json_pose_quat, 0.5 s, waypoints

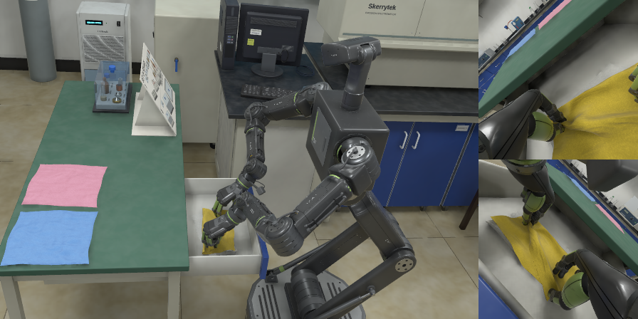R 380 -81 696, 3 1 -100, 97 23 3, 28, tips 15 26 124, 24 68 125, 6 68 125, -10 40 66, -22 39 60. L 445 76 699, 2 -1 -100, -100 -3 -2, 0, tips 10 -38 125, 22 -47 125, 6 -52 125, -10 -43 56, -22 -42 51. Base. Camera 626 1368 1918, -16 -82 -55, -99 13 9
{"right": {"position": [0.380, -0.081, 0.696], "rotation": [0.007, 0.619, 0.785, 0.013], "gripper": 0.028, "thumb": [0.015, 0.026, 0.124], "index": [0.024, 0.068, 0.125], "middle": [0.006, 0.068, 0.125], "ring": [-0.010, 0.040, 0.066], "little": [-0.022, 0.039, 0.060]}, "left": {"position": [0.445, 0.076, 0.699], "rotation": [0.002, -0.716, 0.698, -0.009], "gripper": 0.000, "thumb": [0.010, -0.038, 0.125], "index": [0.022, -0.047, 0.125], "middle": [0.006, -0.052, 0.125], "ring": [-0.010, -0.043, 0.056], "little": [-0.022, -0.042, 0.051]}, "base": [0.000, 0.000, 0.000]}

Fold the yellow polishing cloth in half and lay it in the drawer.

{"right": {"position": [0.384, -0.080, 0.696], "rotation": [0.008, 0.620, 0.785, 0.012], "gripper": 0.012, "thumb": [0.015, 0.033, 0.124], "index": [0.024, 0.058, 0.126], "middle": [0.006, 0.059, 0.125], "ring": [-0.010, 0.041, 0.066], "little": [-0.021, 0.039, 0.060]}, "left": {"thumb": [0.018, -0.071, 0.110], "index": [0.019, -0.033, 0.118], "middle": [0.005, -0.037, 0.117], "ring": [-0.010, -0.044, 0.056], "little": [-0.021, -0.041, 0.052]}}
